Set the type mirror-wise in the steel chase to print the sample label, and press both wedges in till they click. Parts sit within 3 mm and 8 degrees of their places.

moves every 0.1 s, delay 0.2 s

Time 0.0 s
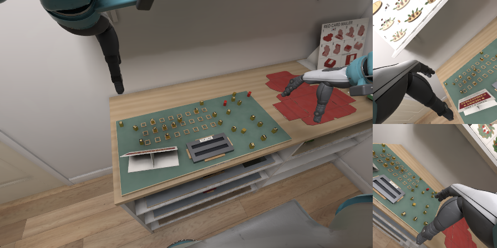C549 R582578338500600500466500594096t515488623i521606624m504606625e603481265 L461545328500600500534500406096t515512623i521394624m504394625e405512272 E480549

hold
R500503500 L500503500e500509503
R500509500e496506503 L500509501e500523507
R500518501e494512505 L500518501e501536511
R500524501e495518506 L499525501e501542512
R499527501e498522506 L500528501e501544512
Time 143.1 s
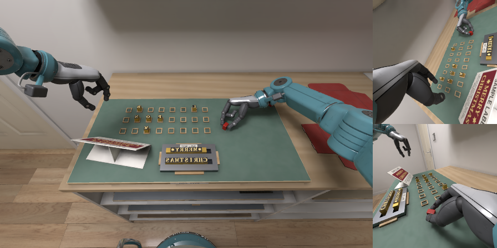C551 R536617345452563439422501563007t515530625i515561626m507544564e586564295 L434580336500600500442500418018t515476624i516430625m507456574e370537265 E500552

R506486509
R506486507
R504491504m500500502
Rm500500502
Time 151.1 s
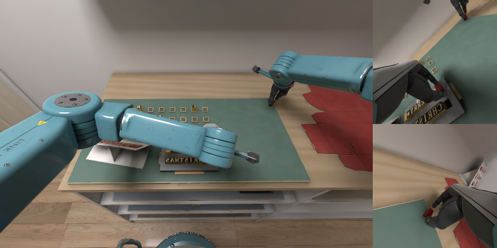C551 R590616375499600499582501558015t515526624i516569625m507544575e595541296 L517614317501600501500501400010t515471625i515435626m507456565e444560302 E500552

Rt500504500i500495500 L499490500t500506500i500494500m500500502e499491502
Rt500504500i500495500 L498484501500501500500i500496500
Rt500500499i500499500 L489479503500503500500m500500506
R500498500t500504499i500496499m500500499 L475478506500505500500t501501499i500500499m499500506
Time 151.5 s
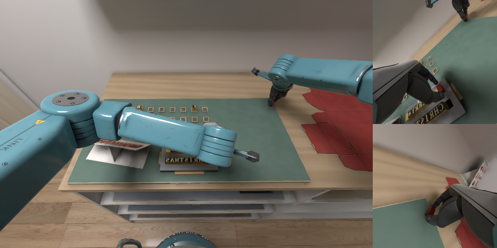C551 R590617375500600500581500558009t515530625i515565626m507544575e594542296 L517612317502600501500501400017t515475625i515431626m507456566e443557303 E500552

R500489500t501506498i501494498m500500497 L459478510500509500500m499500506
R499479499500499500500 L446479512500512501500m500500502e434480497
R495475495500493501500t501507498i501494498m500500497 L439480513499513501500m500500502e427477489
R491478491499485502500t500507499m500500497 L438480514499513501500e426478480
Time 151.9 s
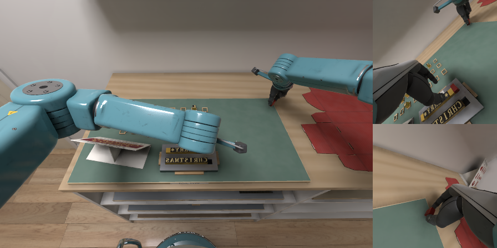C551 R590614375500600500581500558008t515530624i516563625m507544573e595539296 L504603320502600501490502400019t515477624i515430625m506456573e424551303 E500552

R485487485497474503500m500500497e523485484 L439480514500513501500e428480471
R480495481494466504500m500500497 L439480514500513501500m500500501e434481463
R477499479492462505500 L438480514499513501500e440483457
R477501479490461505500m500500497 L438480515499513500500e447485453
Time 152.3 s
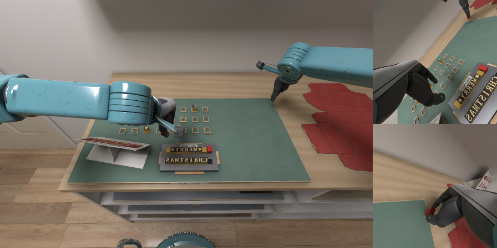C551 R585606370497600496562505578008t515531624i516563625m507544569e605533290 L478594326501600501471501404019t515477624i515430625m506457574e394542292 E500552

R476501480486461504500 L438481515500513500500e457487453
R475500480484461502500m500500497 L439481514500513501500e466489456
R474500480486461500500 L443482513500512501500
R475501479489461499500 L451484512500510501500
